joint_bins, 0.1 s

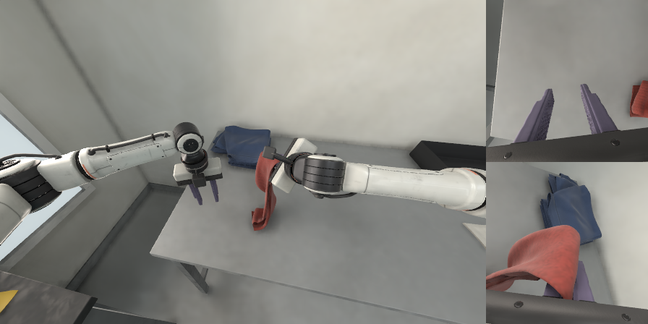R joints 81 36 -91 120 -153 70 -153, 560 -51 205, 78 23 -59, 62 -47 63, 5. L joints 71 39 -79 99 76 -89 76, 467 161 82, 1 -4 -100, 29 -95 4, 45. Torso joints 391. Base. Head 6 43. Camera 153 8 565, 73 7 -68, 10 -100 0

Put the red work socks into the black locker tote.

128 128 128 128 128 128 128 0 130 131 129 130 130 126 124 98 128 128 128 128 128 128
